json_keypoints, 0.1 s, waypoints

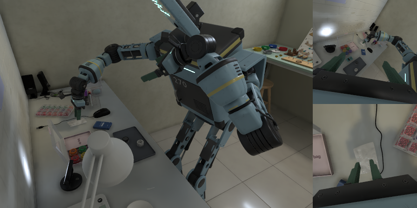R 550 -450 47, 18 -2 -98, -5 -100 2, 28. L 400 93 480, 26 -81 -52, -86 -44 25, 110. Base. Camera 845 686 763, -53 -68 -50, -79 61 1
{"right": {"points": [528.1, -446.8, 165.3, 551.2, -425.6, 47.0, 549.0, -473.7, 47.8]}, "left": {"points": [368.9, 190.6, 542.5, 344.2, 64.8, 495.9, 456.4, 121.9, 463.5]}, "base": [0.0, 0.0, 0.000]}

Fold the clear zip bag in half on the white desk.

{"right": {"points": [516.1, -428.7, 144.8, 544.5, -407.4, 27.7, 542.3, -455.5, 28.3]}, "left": {"points": [368.9, 191.1, 542.6, 344.3, 65.2, 496.1, 456.4, 122.4, 463.5]}, "base": [0.1, 0.2, 0.000]}
